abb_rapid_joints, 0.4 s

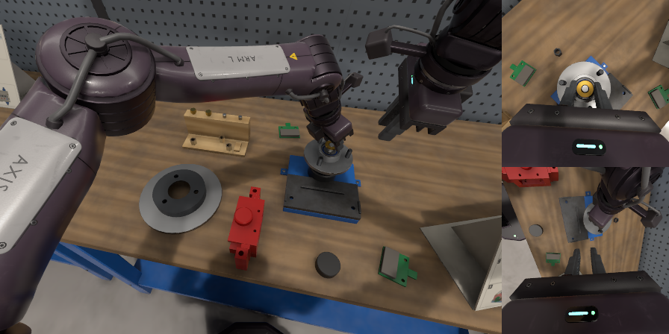R joints 153 53 -121 121 -83 26 -105, 440 -236 320, 29 0 -96, 93 -21 28, 19. L joints 106 -11 -112 61 -46 18 -68, 572 -216 158, 22 -43 -88, -88 -48 1, 33. Torso joints 732. Base. Head 0 50. Camera 133 -3 587, 63 0 -77, 0 -100 0
T_ROB_R: MoveAbsJ [153.3,53.0,-121.0,121.3,-83.1,26.3,-105.3], vmax, fine, tool0;
T_ROB_R: g_MoveTo 19.2;
T_ROB_L: MoveAbsJ [106.4,-11.0,-111.9,61.1,-45.5,18.0,-67.7], vmax, fine, tool0;
T_ROB_L: g_MoveTo 32.7;
Set_torso [731.5];
Set_base [0.0,0.0,0.0];
Set_head [0.0,50.4];

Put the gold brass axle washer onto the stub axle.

T_ROB_L: MoveAbsJ [105.1,-11.1,-112.6,60.9,-44.7,17.1,-67.9], vmax, fine, tool0;
T_ROB_L: g_MoveTo 0.1;
Set_base [0.0,-0.2,0.0];
